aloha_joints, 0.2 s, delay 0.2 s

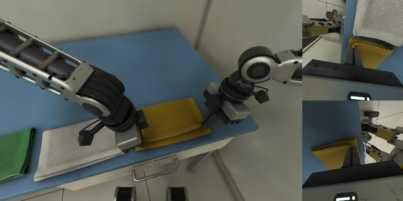R joints 90 59 -103 125 94 -70 -40, 321 -170 845, -13 22 -97, -97 -25 7, 2. L joints 104 27 -119 134 79 -51 33, 267 31 845, 0 -25 -97, 97 25 -7, 4. Torso joints 357. Base. Head 0 52. Camera 115 0 1223, 62 0 -79, 0 -100 0
[1.822, 0.463, -2.072, 2.339, 1.379, -0.896, 0.582, 0.03, 1.566, 1.033, -1.806, 2.189, 1.646, -1.230, -0.705, 0.02, 0.357, 0.000, 0.000, 0.000, 0.001, 0.906]

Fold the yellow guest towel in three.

[1.823, 0.468, -2.074, 2.337, 1.383, -0.896, 0.573, 0.05, 1.568, 1.034, -1.805, 2.189, 1.647, -1.232, -0.705, 0.00, 0.357, 0.000, 0.000, 0.000, 0.001, 0.906]
